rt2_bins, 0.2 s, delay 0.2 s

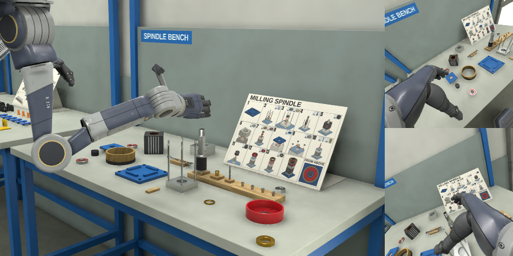R 544 -268 1127, 46 77 -43, 88 -43 17, 96, tips 15 -22 118, 21 115 119, 4 116 120, -13 117 116, -28 114 95. L 461 350 1154, -8 -33 -94, -97 25 0, 96, tips 15 12 123, 21 -106 124, 4 -106 125, -13 -107 122, -28 -104 102. Base. Camera -431 -1261 1382, 70 68 -22, 70 -71 1

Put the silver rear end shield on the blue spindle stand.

0 140 140 124 158 121 105 0 128 128 128 128 128 128 128 128 128 128 128 128 128 128 128 128 128 128 128 128 128 0 128 128 128 128 128 128 128 128 128 128 128 128 128 128 128 128 128 128
